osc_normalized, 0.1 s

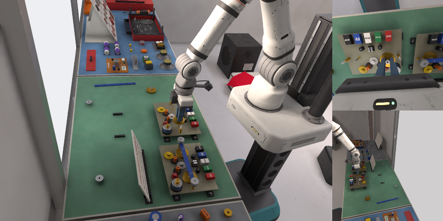R 452 -13 77, -1 0 -100, 18 98 0, 12. Base. Camera 852 659 730, -35 -69 -63, -92 37 10

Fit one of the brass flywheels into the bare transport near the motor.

[0.001, 0.000, -0.013, 0.000, 0.000, 0.000, 0.99, 0.000, 0.000, 0.000]
